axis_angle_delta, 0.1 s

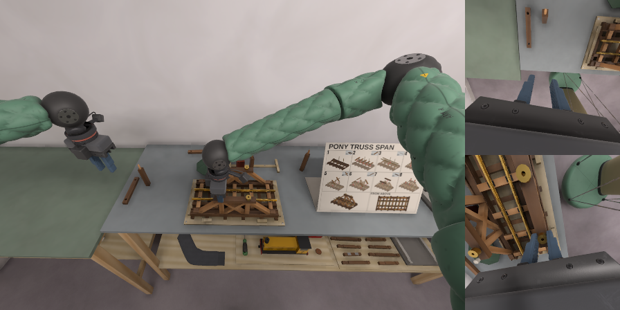R 528 57 1029, 0 -1 -100, -100 1 0, 18. L 540 425 1161, 0 0 -100, -15 -99 0, 32. Base. Head 1 43. Camera 146 6 1600, 73 2 -69, 3 -100 0

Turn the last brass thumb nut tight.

right position: 0.0 0.2 0.0; rotation: 0.01 -0.01 -1.00 28.1; gripper: 0.0
left position: 0.0 0.0 0.0
base: 0.0 0.0 0.0
head: -0.1 0.0
